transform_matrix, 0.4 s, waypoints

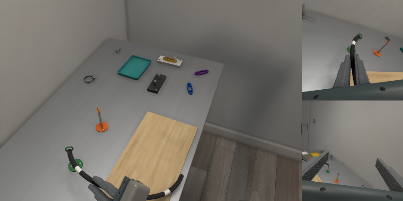R 575 -11 491, 22 97 -8, 97 -21 12, 128. L 376 541 112, 87 16 -46, 41 -76 51, 11. Camera 40 587 727, 60 -38 -71, -53 -85 1
right matrix: -0.104 0.970 0.221 0.575 0.103 -0.211 0.972 -0.011 0.989 0.124 -0.078 0.491; gripper: 0.128
left matrix: 0.264 0.410 0.873 0.376 0.634 -0.756 0.163 0.541 0.726 0.511 -0.460 0.112; gripper: 0.011

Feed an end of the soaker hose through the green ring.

right matrix: -0.105 0.970 0.221 0.575 0.103 -0.211 0.972 -0.012 0.989 0.125 -0.077 0.491
left matrix: 0.308 0.338 0.889 0.404 0.606 -0.790 0.091 0.547 0.733 0.511 -0.449 0.099; gripper: 0.000
